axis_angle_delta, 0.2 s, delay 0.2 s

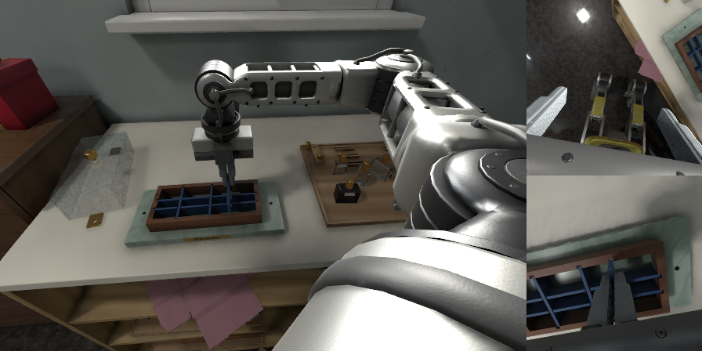R 413 -275 80, 1 0 -100, -64 -76 -1, 4. L 360 99 379, 0 0 -100, 0 -100 0, 110. Base. Head -46 42. Camera 98 -60 427, 52 -53 -67, -72 -70 0

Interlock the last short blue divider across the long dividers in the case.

right position: -0.1 -0.1 -0.6; gripper: 0.0
left position: 0.0 0.0 0.0
base: 0.0 0.0 0.0
head: 0.1 0.0
